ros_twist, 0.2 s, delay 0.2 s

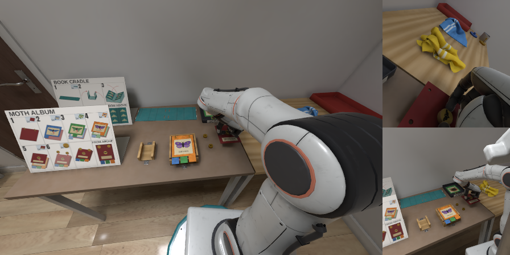R 528 -19 51, 2 -1 -100, 17 -99 1, 11, tips 24 43 154, 25 89 156, 9 63 90, -14 60 80, -31 59 73. Base. Camera 23 161 594, 71 4 -70, 6 -100 0

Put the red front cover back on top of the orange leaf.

twist: {linear: {x: -0.103, y: 0.193, z: 0.018}, angular: {x: 0.00, y: 0.00, z: 0.00}}
gripper: {position: 0.000}
thumb: {thumb_x: 0.001, thumb_y: 0.011, thumb_z: -0.003}
index: {index_x: 0.003, index_y: -0.011, index_z: -0.007}
middle: {middle_x: 0.000, middle_y: 0.000, middle_z: 0.000}
ring: {ring_x: 0.000, ring_y: 0.000, ring_z: 0.000}
little: {little_x: 0.000, little_y: 0.000, little_z: 0.000}
cmd_vel: {linear: {x: 0.000, y: 0.000}, angular: {z: 0.00}}
